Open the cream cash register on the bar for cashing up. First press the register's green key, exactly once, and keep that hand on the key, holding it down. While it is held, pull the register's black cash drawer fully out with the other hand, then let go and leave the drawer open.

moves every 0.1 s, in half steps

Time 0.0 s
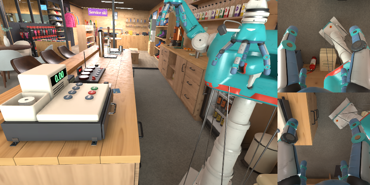C523 R537491438501600500576499435126t500427623i572500623m500572623r428500623e552457506 L583523366501600500424500565126t500573623i573500623m500427623r427500623e639480323

R501498502 L501498502
Rt500497499i503500499m500503499r497500499
Rt500488494i513500494m500513494r487500494
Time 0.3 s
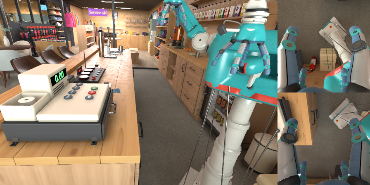C523 R537491438501600500576499435126t500426623i574500623m500574623r426500623e551457507 L583523366501600500424500565126t500573623i573500623m500427623r427500623e639480323

Rt500477485i524500485m500524485r476500485
Rt500473479i528500479m500528479r472500479
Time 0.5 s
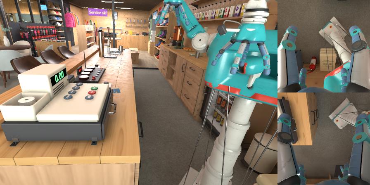C523 R537491438501600500576499435126t500411614i588500615m500588615r412500615e551457507 L583523366501600500424500565126t500573623i573500623m500427623r427500623e639480323

Rt500479482i521500481m500521481r479500481
Rt500488488
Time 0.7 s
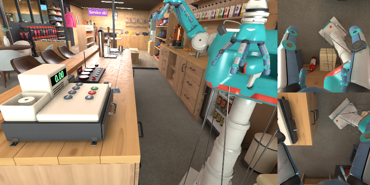C523 R537491438501600500576499435126t500399603i602500603m500602603r398500603e551457507 L583523366501600500424500565126t500573623i573500623m500427623r427500623e639480323

Ri506500493m500506493r494500493
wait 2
Lt500493503i496500502m500504502r504500502
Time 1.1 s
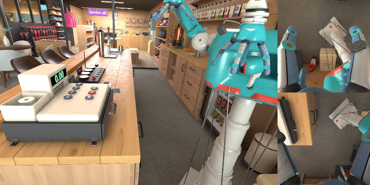C523 R537491438501600500576499435126t500396600i604500601m500604601r396500601e551457507 L583523366501600500424500565126t500573623i573500623m500427623r427500623e639480323

Rt500499499 Lt500469509i483500506m500517506r517500506
Lt500441506i464500509m500536509r536500509
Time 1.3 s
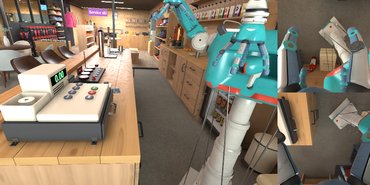C523 R537491438501600500576499435126t500396600i604500601m500604601r396500601e551457507 L583523366501600500424500565119t500564627i569500625m500431625r431500625e639480323

Lt500423491i454500506m500546506r546500506
Lt500433480i458500502m500542502r542500502
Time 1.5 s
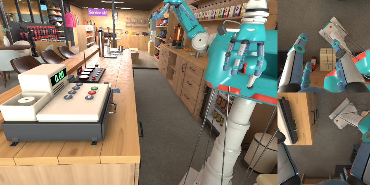C523 R537491438501600500576499435126t500396601i604500601m500604601r396500601e551457507 L583523366501600500424500565050t500519631i545500632m500455632r455500632e639480323

Li473500499m500527499r527500499
Li493500500m500507500r507500500
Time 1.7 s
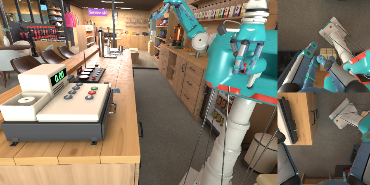C523 R537491438501600500576499435126t500397601i604500601m500604601r396500601e551457507 L583523366501600500424500565000t500484616i523500631m500476631r477500631e639480323

Lt500497497i497500499m500503499r503500499
Lt500501500i494500493m500510492r506500493
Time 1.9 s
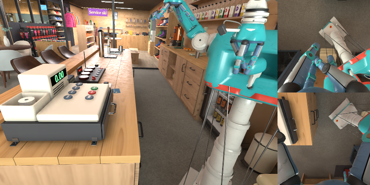C523 R537491438501600500576499435126t500397601i604500601m500604601r396500601e551457507 L583523366501600500424500565000t500482615i522500631m500475632r478500631e639480323

Lt500510506i493500477m500510477r507500477
Lt500516509i498500465m500506464r502500465
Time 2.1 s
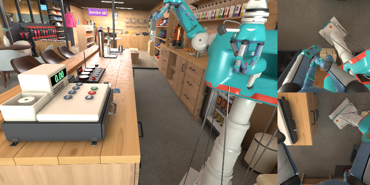C523 R537491438501600500576499435126t500397601i604500601m500604601r396500601e551457507 L583523366501600500424500565000t500483615i513500624m500480626r487500624e639480323

Lt500516508i505500468m500501465r495500468
Lt500516508i508500481m500503475r492500481
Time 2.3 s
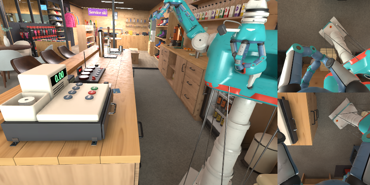C523 R537491438501600500576499435126t500397601i604500601m500604601r396500601e551457507 L583523366501600500424500565000t500494622i514500600m500484602r486500600e639480323

Lt500505501m500498489
Lt500502500i503500497m500498496r497500497
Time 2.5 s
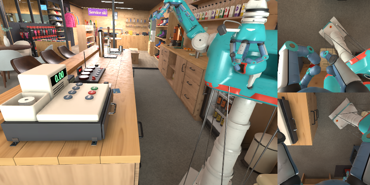C523 R537491438501600500576499435126t500397601i604500601m500604601r396500601e551457507 L583523366501600500424500565004t500499623i517500593m500482594r483500593e639480323

hold
R502500499 L502500499
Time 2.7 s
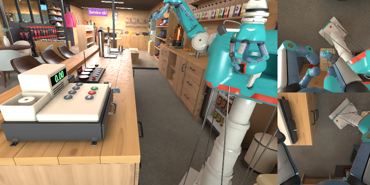C523 R537491438501600500576499435126t500397601i604500601m500604601r396500601e551457507 L583523366501600500424500565005t500500623i519500591m500481591r481500591e639480323

R502506499e506504500 L502506499e500510500
R502514501e512510499 L502514501e500518500
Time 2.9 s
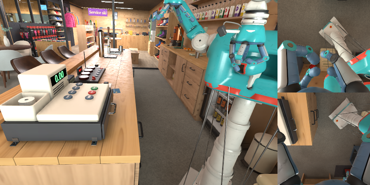C523 R538492438501600500576499435126t500397601i604500601m500604601r396500601e552457506 L583525366501600500424500565005t500500623i519500591m500481591r481500591e639481323

R501522502e513518501 L501522502e500528500
R501528502e510526499 L501528502e500534500
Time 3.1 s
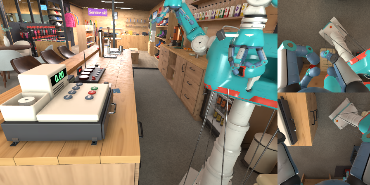C523 R538495438501600500576499435126t500397601i604500601m500604601r396500601e553459506 L583528366500600500424500565005t500500623i519500591m500481591r481500591e639484323

R501536502e508534500 L500538500e499542498
R500544500e506538500 L500544500e499546498
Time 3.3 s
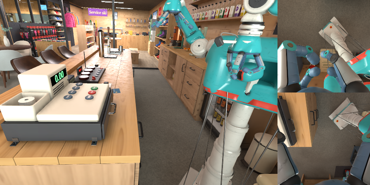C523 R537500438501600500576499435126t500397601i604500601m500604601r396500601e554463506 L583532366501600500424500565005t500500623i519500591m500481591r481500591e639488323

R500550500e504540501 L501550502e499550496
R502548501e504540501 L501548502e499548496
